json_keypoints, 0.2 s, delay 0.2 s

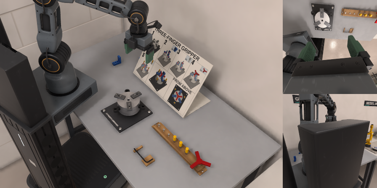R 240 -321 385, 0 0 -100, -1 -100 0, 94. Base. Camera -525 -939 1162, 55 43 -72, 61 -79 -1
{"arm": {"points": [240.4, -321.3, 504.6, 240.8, -264.2, 384.7, 239.8, -378.2, 384.6]}, "base": [0.0, 0.0, 0.000]}

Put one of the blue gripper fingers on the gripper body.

{"arm": {"points": [280.4, -257.7, 455.3, 283.2, -219.7, 335.3, 277.7, -295.5, 335.2]}}
